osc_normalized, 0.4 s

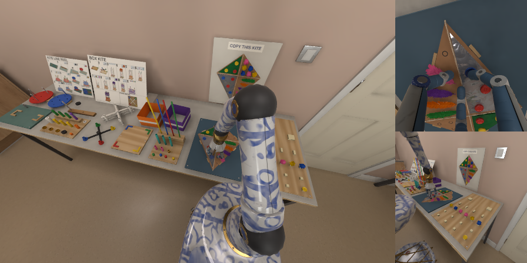R 414 159 773, 0 1 -100, 66 75 1, 32, tips 0 -24 146, 21 12 146, -21 12 147. Base. Camera 11 170 1519, 58 15 -80, 25 -97 0

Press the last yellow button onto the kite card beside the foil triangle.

[-0.047, -0.307, 0.259, 0.000, 0.000, 0.000, 0.46, 0.000, -0.018, 0.001, 0.018, 0.018, 0.002, -0.011, 0.006, 0.000, 0.000, 0.000, 0.000]
